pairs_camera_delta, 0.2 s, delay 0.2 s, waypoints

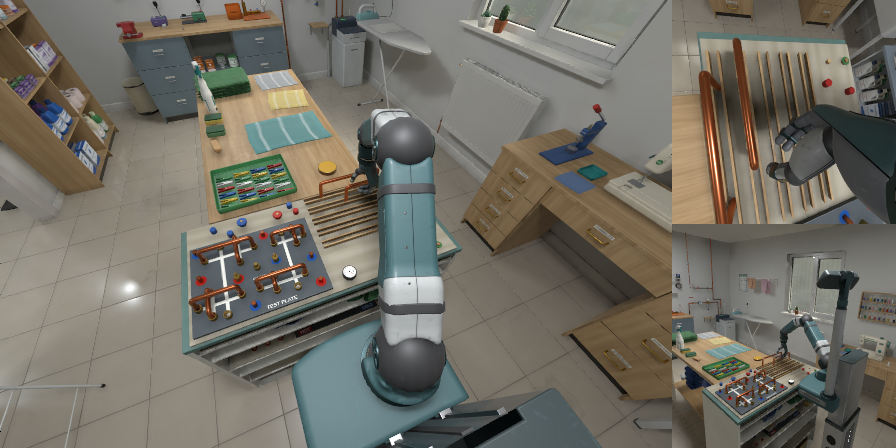R 80 -150 957, -53 25 81, 70 68 24, 29, tips 15 25 124, 24 69 126, 7 69 126. Base. Head -21 51. Camera 792, 0 -62 -78

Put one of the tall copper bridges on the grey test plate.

position x=+65 y=-28 z=+29 rotation rx=-1.0 ry=+19.3 rz=+24.6 grip=-1 thumb thumb_x=+0 thumb_y=+0 thumb_z=+0 index index_x=+0 index_y=+0 index_z=+0 middle middle_x=+0 middle_y=+0 middle_z=+0 | base forward=+0 left=+0 turn_left=+0.0 | head pan=+0.2 tilt=-0.5
